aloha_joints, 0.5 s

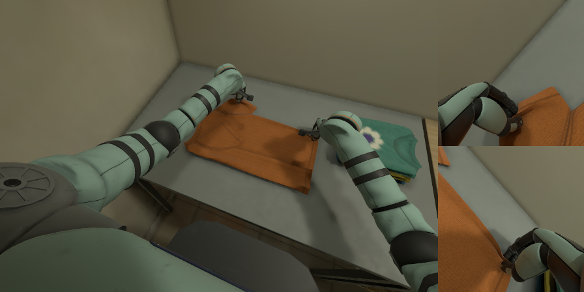R joints 42 19 -33 77 35 -80 64, 585 -115 11, 0 0 -100, 100 1 0, 4, tips 13 34 102, 17 49 104, 3 52 104. L joints 50 15 -16 52 32 -66 38, 663 189 13, 1 0 -100, -100 0 -1, 7, tips 13 -30 103, 18 -48 104, 4 -52 104. Torso joints 276. Base. Head 22 53. Camera 106 28 589, 48 23 -85, 38 -92 -4
[0.876, 0.261, -0.274, 0.910, 0.555, -1.149, 0.666, 0.09, 0.013, -0.030, 0.103, 0.018, -0.048, 0.104, 0.004, -0.052, 0.104, 0.730, 0.329, -0.583, 1.349, 0.606, -1.400, 1.119, 0.05, 0.013, 0.034, 0.102, 0.017, 0.049, 0.104, 0.003, 0.052, 0.104, 0.276, 0.000, 0.000, 0.000, 0.391, 0.929]

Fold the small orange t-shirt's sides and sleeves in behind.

[0.879, 0.260, -0.276, 0.895, 0.554, -1.141, 0.661, 0.27, 0.013, -0.021, 0.105, 0.017, -0.058, 0.105, 0.004, -0.056, 0.106, 0.730, 0.328, -0.585, 1.341, 0.604, -1.394, 1.117, 0.28, 0.013, 0.020, 0.105, 0.017, 0.057, 0.105, 0.003, 0.056, 0.105, 0.275, 0.000, 0.000, 0.000, 0.391, 0.929]
